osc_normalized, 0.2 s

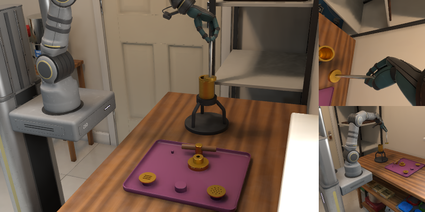R 579 129 345, 39 -39 -84, 74 67 4, 1, tips 14 31 104, 19 49 105, 4 40 105. Base. Camera 856 -967 636, -36 84 -42, 93 37 -5

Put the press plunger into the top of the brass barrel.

[-0.093, 0.181, 0.006, 0.000, 0.000, 0.000, 1.00, 0.000, 0.000, 0.000, 0.000, 0.000, 0.000, 0.000, 0.000, 0.000, 0.000, 0.000, 0.000]
